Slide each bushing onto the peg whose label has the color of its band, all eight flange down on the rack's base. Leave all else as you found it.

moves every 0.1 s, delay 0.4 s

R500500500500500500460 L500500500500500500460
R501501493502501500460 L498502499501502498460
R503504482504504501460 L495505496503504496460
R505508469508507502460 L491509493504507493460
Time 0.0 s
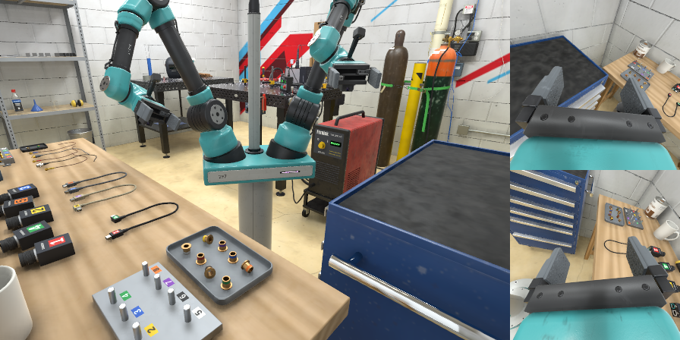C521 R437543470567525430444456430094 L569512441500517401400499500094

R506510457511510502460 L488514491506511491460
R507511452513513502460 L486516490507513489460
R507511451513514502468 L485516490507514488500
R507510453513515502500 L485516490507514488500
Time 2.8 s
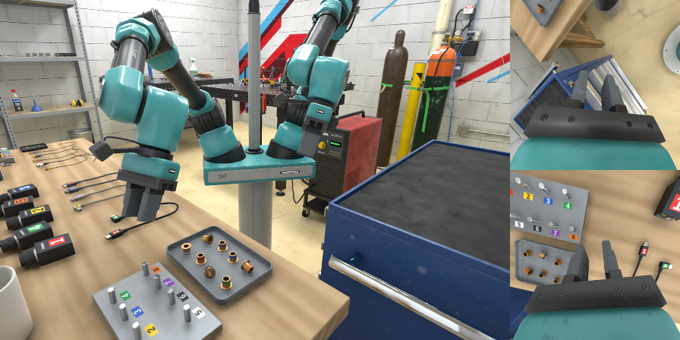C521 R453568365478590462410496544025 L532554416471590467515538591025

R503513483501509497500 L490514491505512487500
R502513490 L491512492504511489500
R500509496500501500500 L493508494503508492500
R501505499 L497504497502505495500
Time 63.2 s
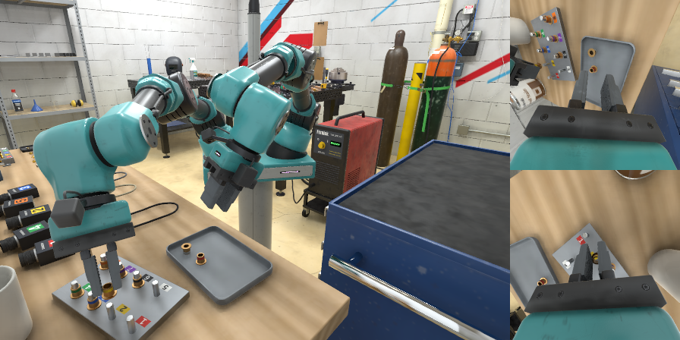C521 R456573329528585455415500447013 L484564376452586482570550552025

hold
hold
hold
R500501499
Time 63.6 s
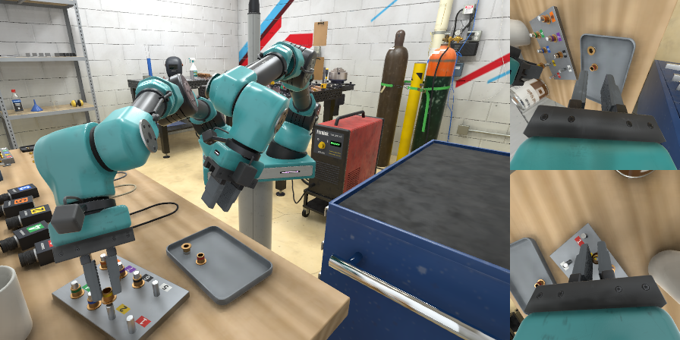C521 R457574329528585455415500447013 L484564375453586482571549551025

R501502497
R501503498
R500503499
R500503500
R500504500
R500504500
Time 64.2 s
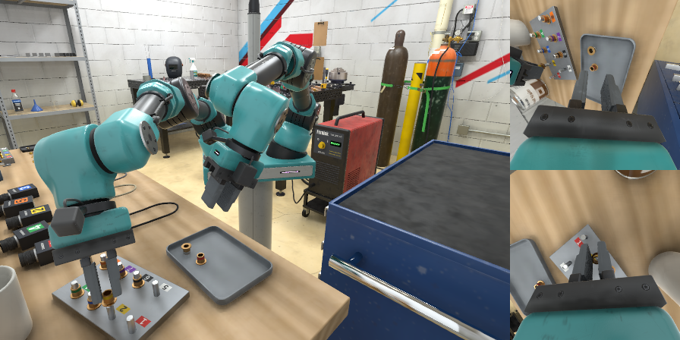C521 R457575328528585455415500447013 L484564375453586482571549551025

R500506500
R500508500
R500509500
R500510500
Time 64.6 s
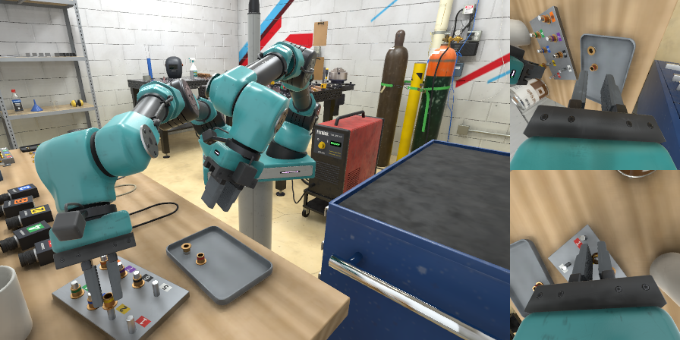C521 R457576328528585455415500447013 L484564375453586482571549551025

R500509500
R500507500
R500505500
hold
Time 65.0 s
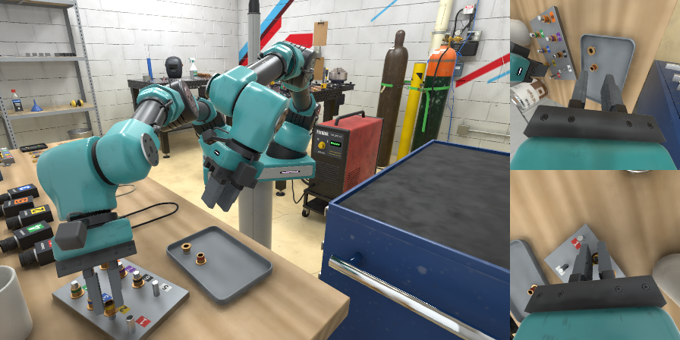C521 R457580328528585455415500447013 L484564375453586482571549551025

hold
R500501500501500500512
hold
hold
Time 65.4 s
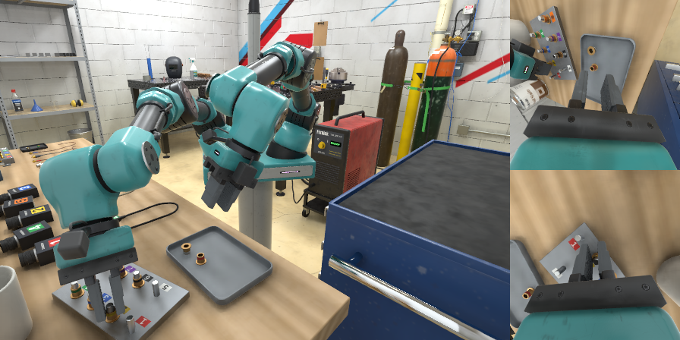C521 R457582328528585455415500447013 L484564375453586482571549551025

R500499500
R500498500 L500500500499501500500
R500490501499499501500 L498501499498503498500
R499481502499498501500 L496503498496505495500
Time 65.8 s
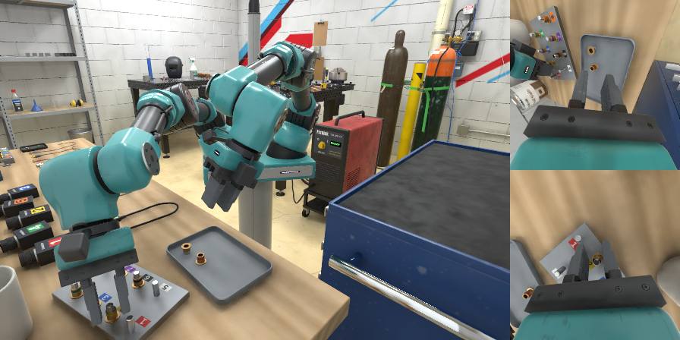C521 R457582328528585456415500447025 L484564375453586482571549551025

R497479504498493502500 L493505497494509493500
R495482506496487504500 L492506496492512491500
R493483508495483506500 L491506496491513490500
R492486511495483506500 L491506496490513490500
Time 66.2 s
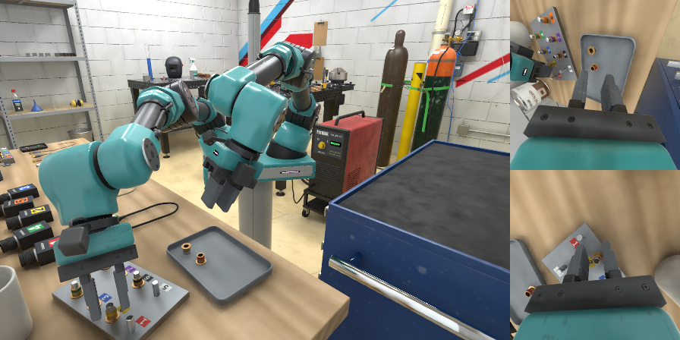C521 R456578328528585455416499446025 L483565375455587481574548546025

R490489513495483505500 L491507495491513490500
R488491515495483505500 L490506495491513490500
R487493515495483505500 L491506495490513490500
R488493515495483505500 L491506495490513490500
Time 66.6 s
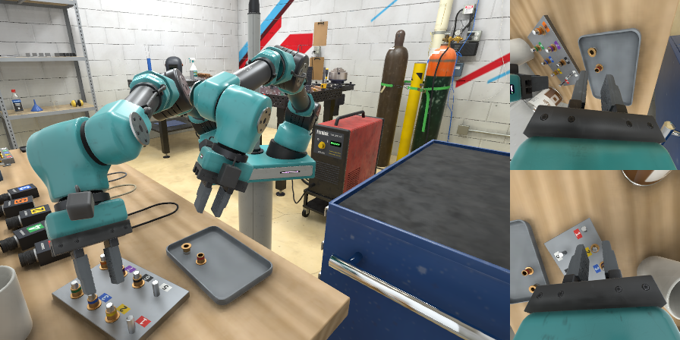C521 R454571332532584456431489429025 L480568373464590477588542525025

R488493516495483506500 L491506495491513489500
R488493516495483506500 L490506495491513489500
R488493515495484505500 L491506495491513490500
R489494514495485505500 L491508495491513490500
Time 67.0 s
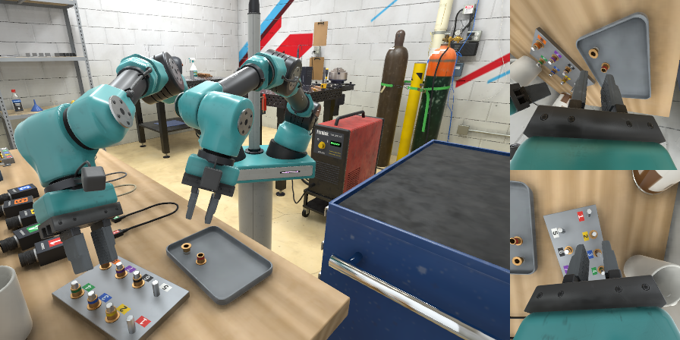C521 R449568338536583458452478415025 L476570371472591470595530502025

R492495511496487504500 L492507496490513490500
R494497508498491502500 L492508496491512491500
R497499504499496501500 L493511496494508494500
R499499501 L493514497497505496500
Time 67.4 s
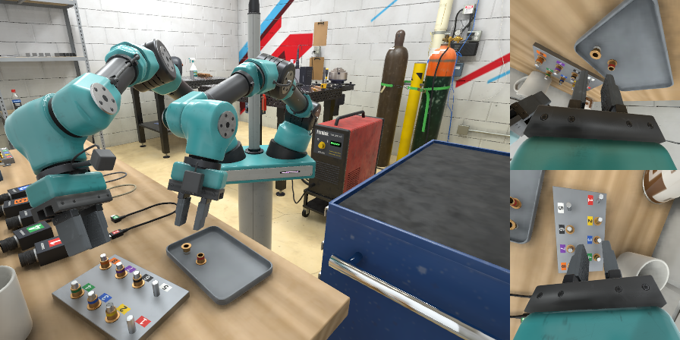C521 R443565345539583460476467409025 L472573369480591463597513479025

L496512499498502498500
L499508500
L501504500
hold
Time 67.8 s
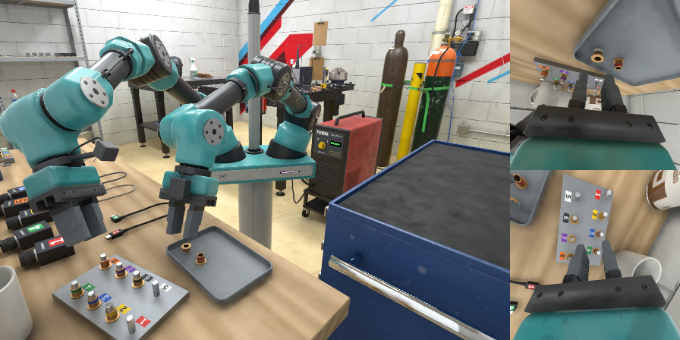C521 R442564347540583461484465408025 L469577368484589457594501467025

hold
hold
L500504500
L501507500501500501500
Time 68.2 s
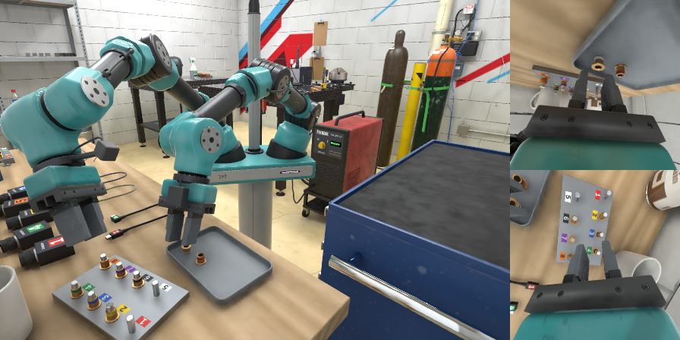C521 R442564347540583461484465408025 L468580368484588456594500466025

L501508500
L501506500
L500505500
L500503500
hold
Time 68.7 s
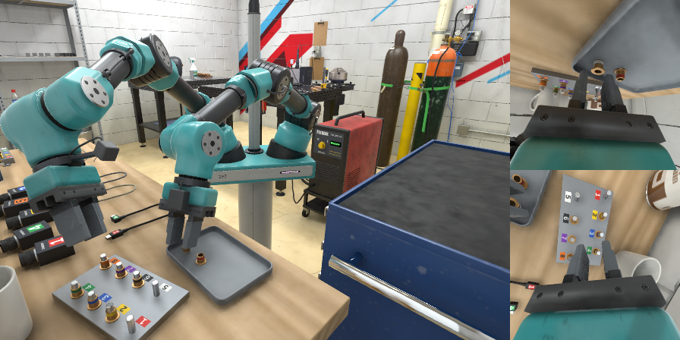C521 R442564347540583461484465408025 L469582368483588456594501466025

L500501500500500500475
hold
L500500500
hold
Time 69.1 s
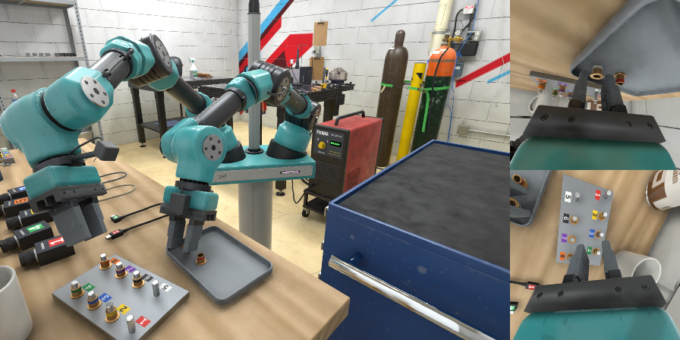C521 R442564347540583461484465408025 L469584368483588456594501466025

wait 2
R500500501499496501500 L500491501
R501500503497492502500 L501483501501499501500
R502499504495488503500 L500484502505496506500
R503499505493485504500 L500492502509493510500
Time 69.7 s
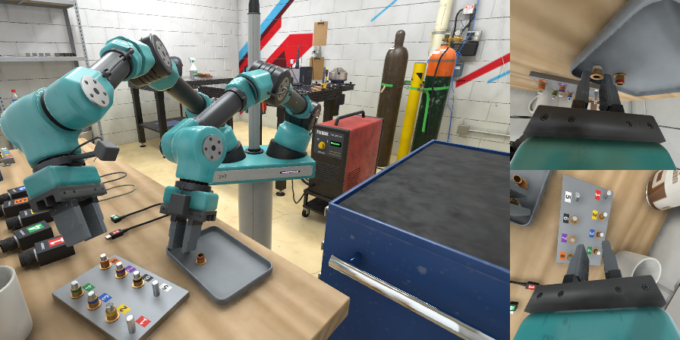C521 R442564347540583461484465408025 L469584368483588456594501466019

R503499506493483505500 L500495502510492512500
R503499506492483505500 L499494503510491513500
R503499506492483504500 L499494503511491513500
R503499506492483504500 L500494503511491513500
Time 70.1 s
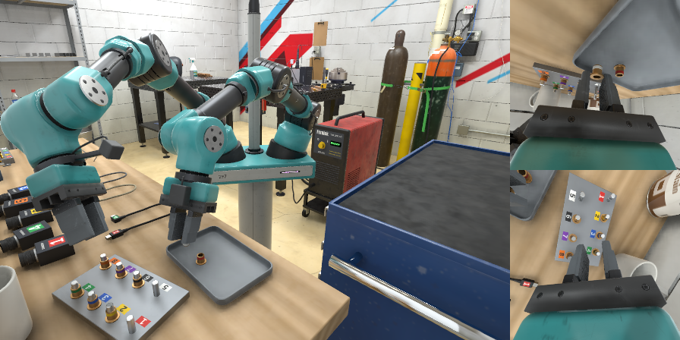C521 R443563348543582462498459409025 L469579368480589460595508470019

R503499505492483504500 L501495503510491512500
R504499506491483504500 L500494504510492513500
R503499506491484504500 L500494504511492513500
R504499506491484504500 L501494504511491513500
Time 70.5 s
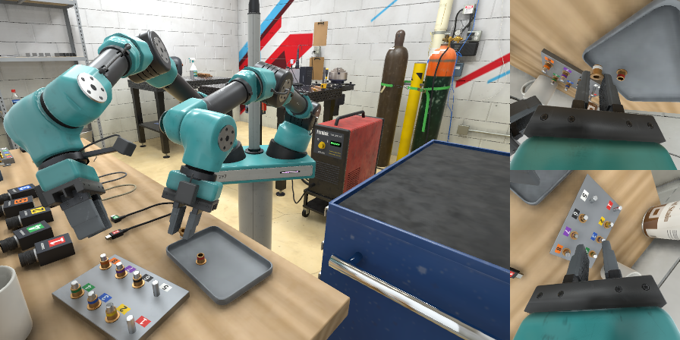C521 R444563351547581464523449417025 L468576369467590471594530485019

R503499506491484504500 L500495504510491513500
R503499506491483503500 L500494504510491513500
R503499506491484503500 L501494504511492512500
R504499506490484504500 L502495504511492513500
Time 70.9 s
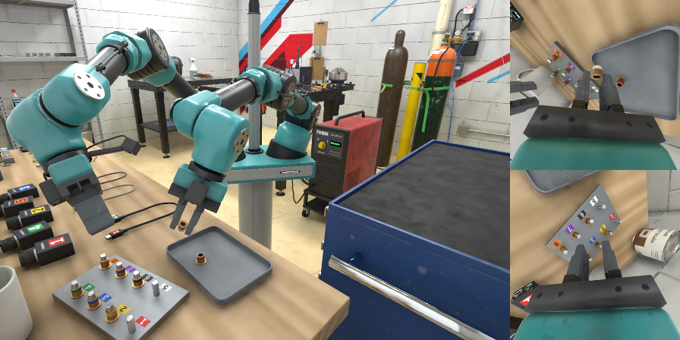C521 R445563353550579465546441433025 L468573371454586480588548503019

R504498506490484504500 L501495505510491513500
R503499505490484503500 L501495505510491513500
R503499506490484503500 L501494504510492512500
R503499506489485503500 L502495504511492513500
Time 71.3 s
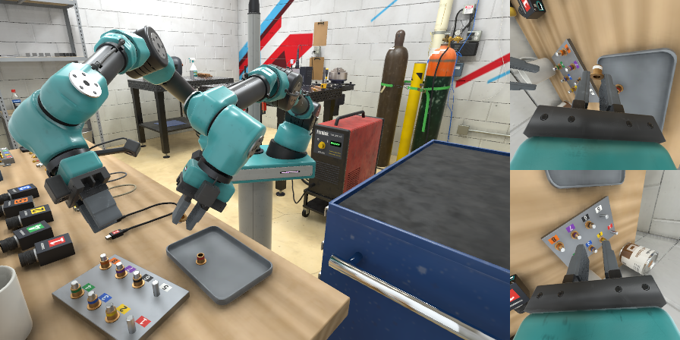C521 R446562356554577467561437452025 L468571373442580485577560520019

R503499506489485503500 L501495505510491513500
R503500506489485503500 L502495505510491513500
R503499506489485503500 L502495505511491513500
R503499506488485503500 L502495504511492513500
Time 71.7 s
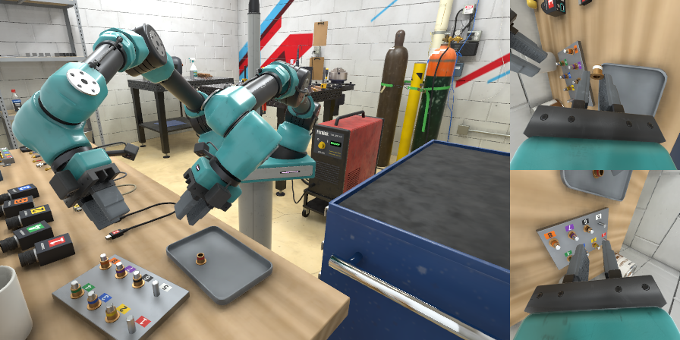C521 R448562359559575468574435483025 L469569375428568488559569542019

R503498506488485503500 L502495504510492512500
R503499506488485503500 L503495504510491512500
R503499506488486503500 L503495504510491513500
R503499505488486503500 L502496504510492513500
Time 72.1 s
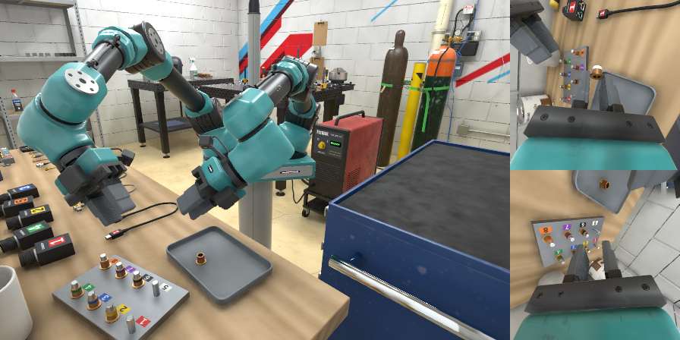C521 R450561361562572469577438511025 L469566377417555488538571560019

R503498505488486503500 L502495504510492513500
R503499506487486503500 L503494504510491513500
R503499506487486503500 L503495503510492512500
R503499506487486503500 L502496503510493511500
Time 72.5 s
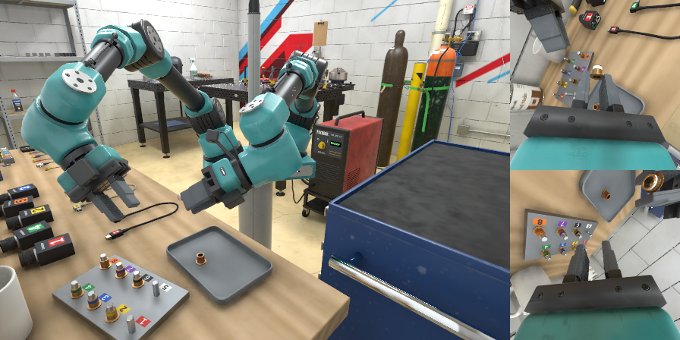C521 R451561364566569470575446539025 L470564378410541484516565574019

R503499506487487502500 L502497502507494508500
R503498506487487502500 L501497502504496505500
R503499506486487503500 L500499501502499503500
R504499506486487503500
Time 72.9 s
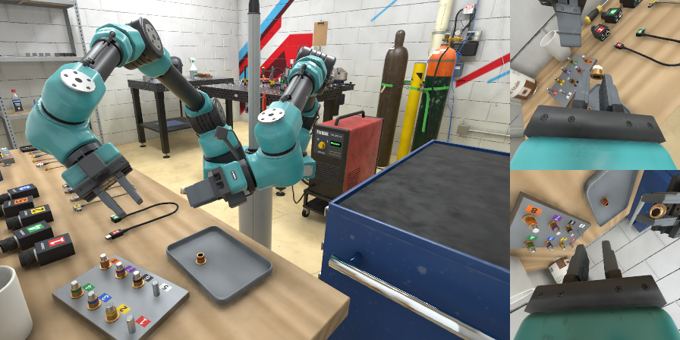C521 R452560366569566471566459563025 L471562380406527477495554584019

R503499506486487502500 L500501500500500500500
R503499506486487502500
R503499506486487503500
R503499506486488503500
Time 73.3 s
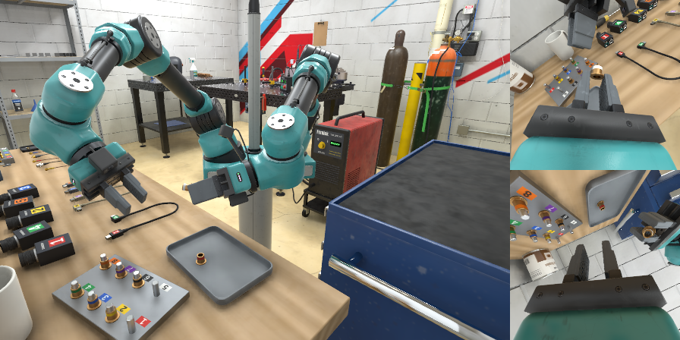C521 R454560369572563471553477582025 L472561380406521474488549586019

R503498506485488502500
R503499506485488502500
R503499506485488502500
R503499505485488502500
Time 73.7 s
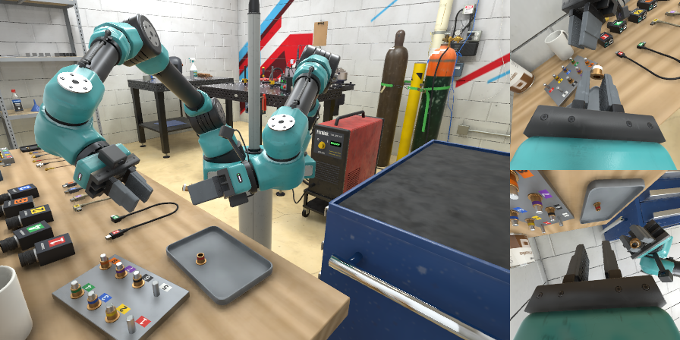C521 R455559371575560472538495592025 L472561380406522474488549586019

R503499505485489502500
R504499506485489502500
R504499506484489502500
R504499505484490502500
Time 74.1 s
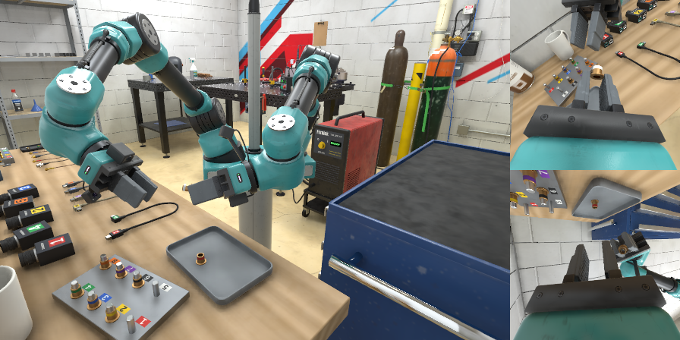C521 R456559374578556473519520596025 L472561380406522474488549586019

R504499505484490502500
R504499506484490503500
R504499505484490502500
R505499505485490502500
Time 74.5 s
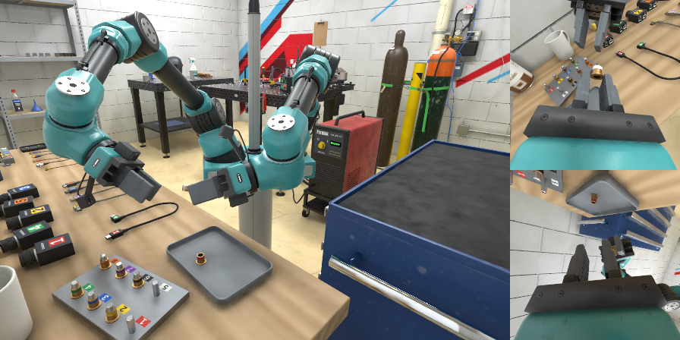C521 R458558376581552473502543590025 L472561380406522474488549586019

R508500505489493502500
R511500506493496501500
R510501504
R507502501
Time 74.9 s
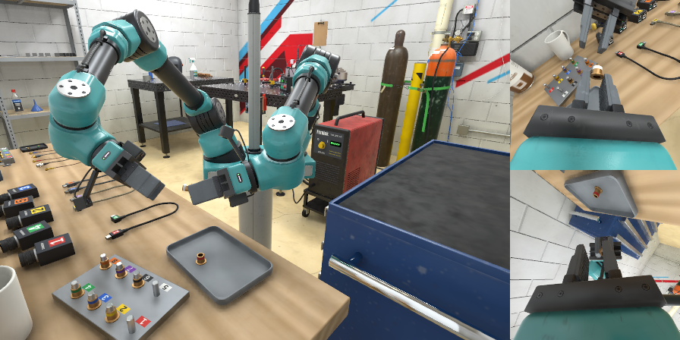C521 R460558379583548473488563577025 L472561380406522474488549586019

R505501500
hold
hold
hold
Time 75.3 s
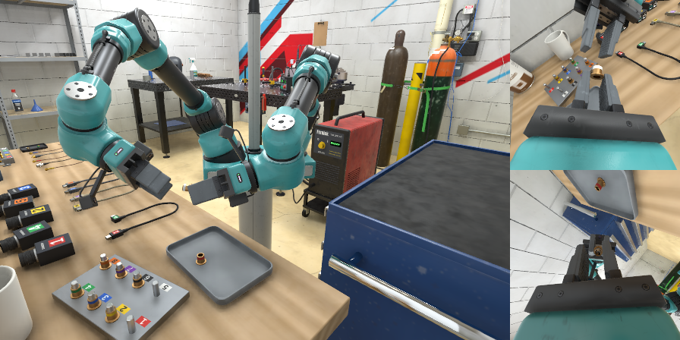C521 R464558381584547473483569570025 L472561380406522474488549586019

R503503499500499499500
R506505499500499498500
R507505499
R507502500
R509502501500499500500
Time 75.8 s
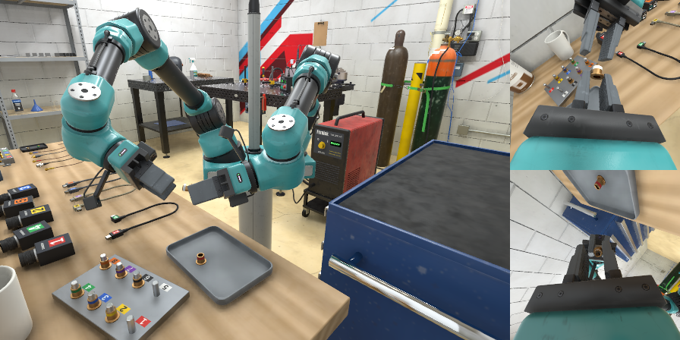C521 R465558381584547474483569570025 L472561380406522474488549586019

R509501501
R507501500
R504501500
hold
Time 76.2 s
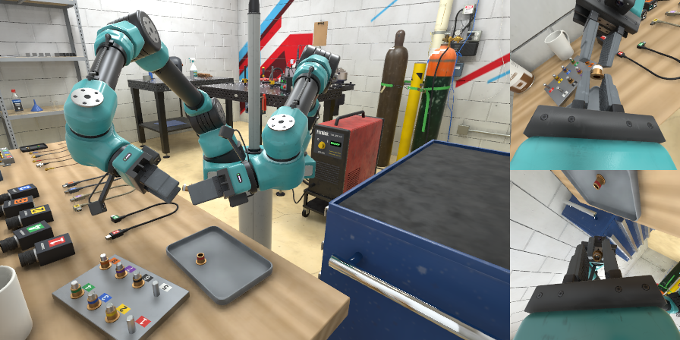C521 R468560380585546474484569570025 L472561380406522474488549586019

hold
R500500500500500500475
hold
hold
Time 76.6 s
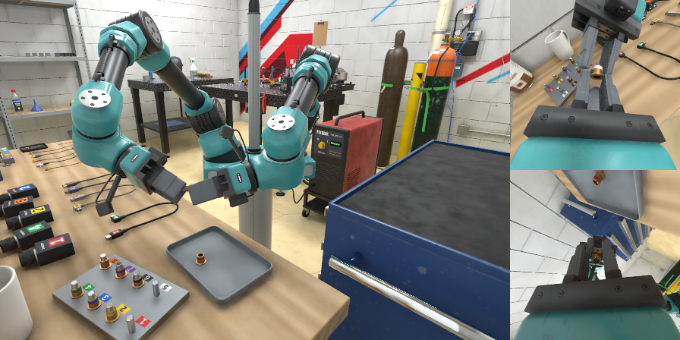C521 R470561381585546475483569570025 L472561380406522474488549586019

R500500500
hold
hold
L500500500500500500512
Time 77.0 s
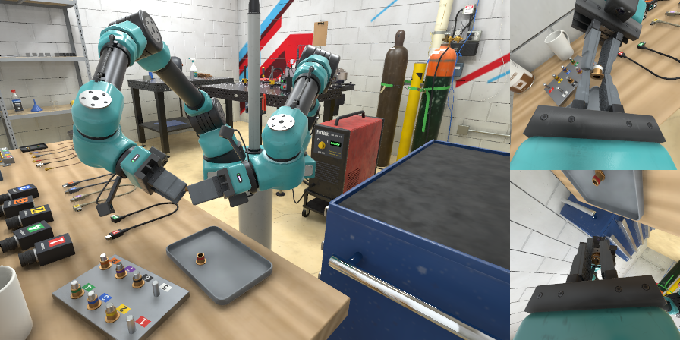C521 R470561381585546475483569570013 L472561380406522474488549586019

hold
hold
hold
R498500498500500501500 L506500501
R494500494499499504500 L517500503
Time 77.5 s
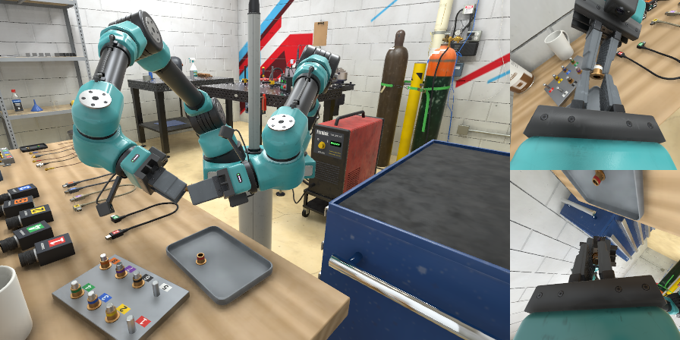C521 R470561381585546475483569570013 L472561380406522474488549586029

R493501490496496508500 L532499506500500500494
R495503487494494512500 L544497510
R498505484493493515500 L550494515
R499505483493492516500 L551492519
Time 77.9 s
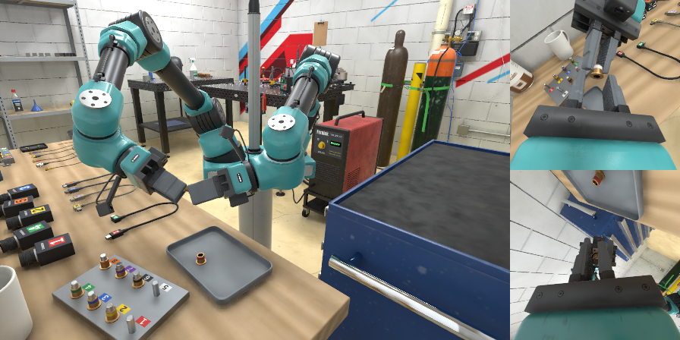C521 R470561380585546475483569570013 L473561381406522474488549586031

R500505483493492516500 L543492518
R500505483493492516500 L533494513
R501505483492492517500 L520497508
R500505484492492517500 L509499504
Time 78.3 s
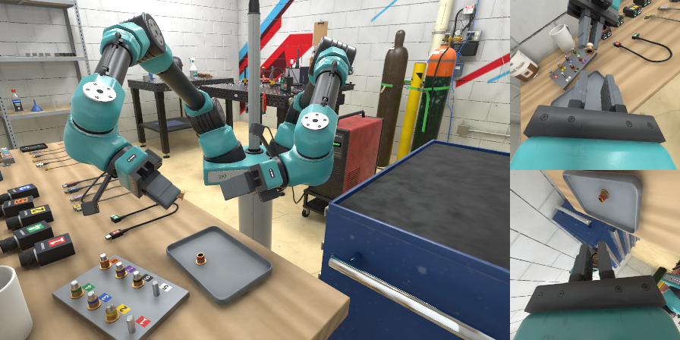C521 R468562374577560478463570561013 L493560386406522474487549586025

R500504484492492516500 L501499501
R500505483493492516500
R500505483493492516500
R500504482492492517500
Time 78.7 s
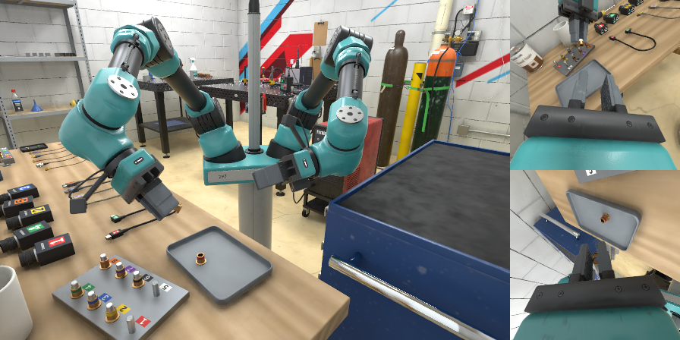C521 R468564367563575480440564547013 L505558391406522474487549586025

R500504483492493516500
R501504483492492516500
R499504482492492516500
R500503482492492516500
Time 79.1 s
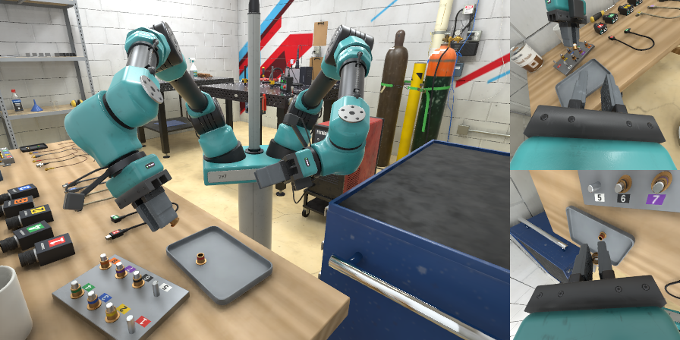C521 R468566359547585478421552532013 L505557391406522474488549586025

R500504483493492517500
R499504482493492517500
R500504482492492516500
R500505483492492516500
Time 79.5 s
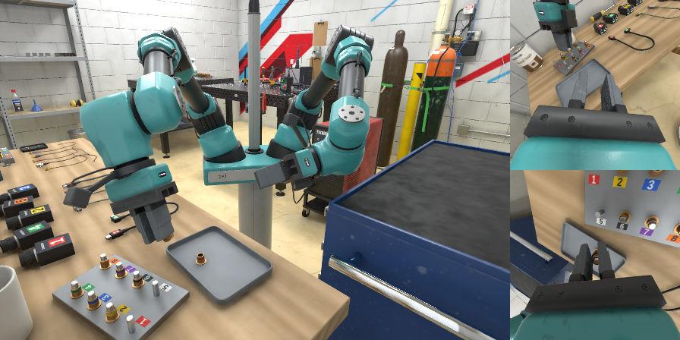C521 R467568352529592472407534516013 L505557391406522474488549586025

R500507485494494513500
R500510487496496509500
R500509491497498505500
R500508496
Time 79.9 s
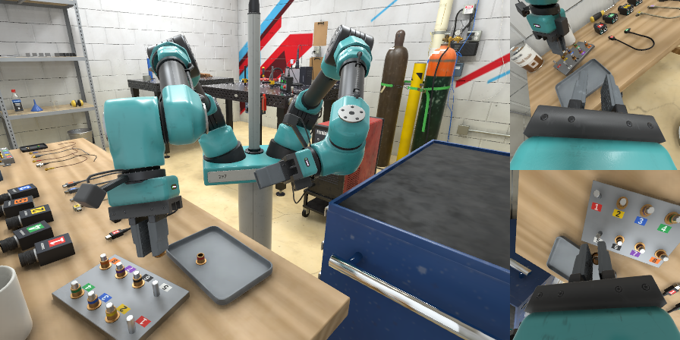C521 R467569344510593464401512502013 L505557391406522474488549586025

R500505499
R500504500
hold
hold
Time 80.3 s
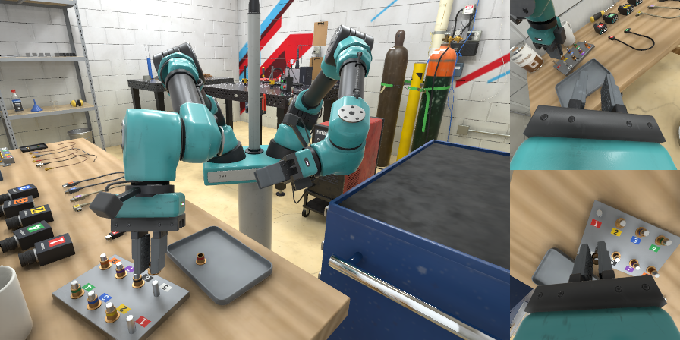C521 R467573340501591459400500496013 L505557391406522474488549586025

R500501500
hold
hold
hold
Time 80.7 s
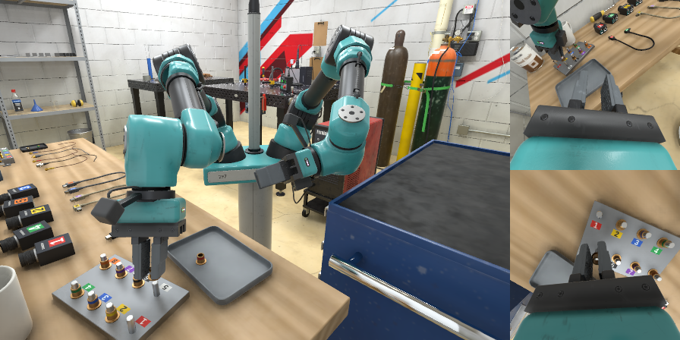C521 R467574339501591459400500496013 L505557391406522474488549586025

R500503499501500500500
R500506498
R500506499
R500504500
R500504500
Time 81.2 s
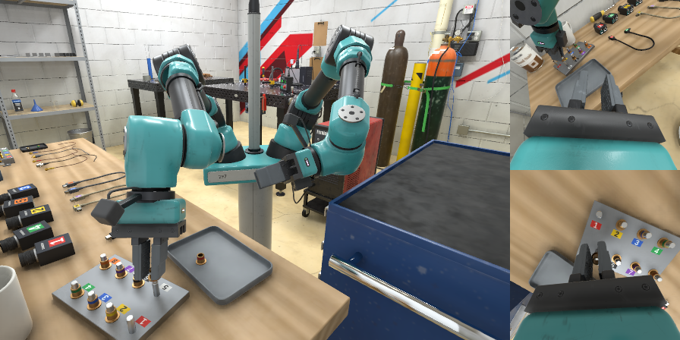C521 R467575339501591459400500496013 L505557391406522474488549586025

R500506500
R500508500
R500509500
R500510500
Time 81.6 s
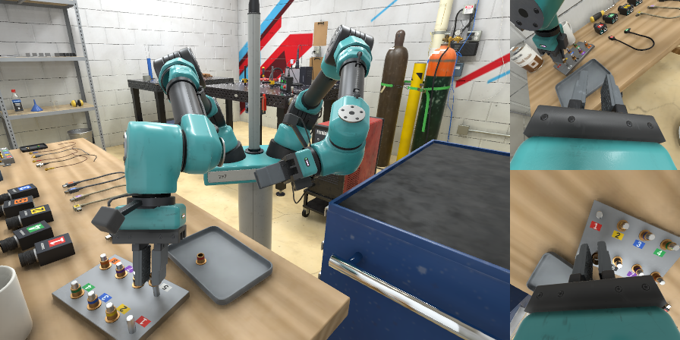C521 R468577339501592460400500496013 L505557391406522474488549586025

R500509500
R500507500
R500505500
hold
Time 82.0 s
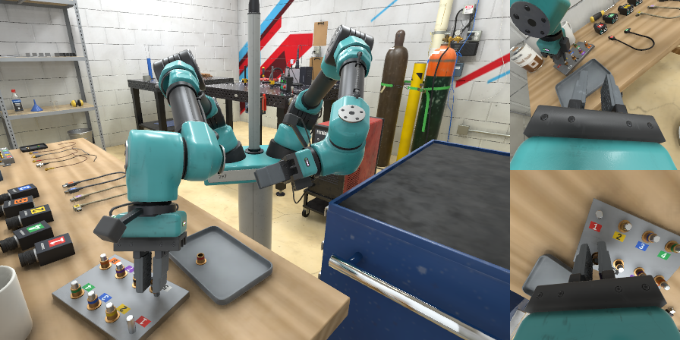C521 R467581339501592460400500496013 L505557391406522474488549586025

hold
R500502500500500500512
hold
R500501500
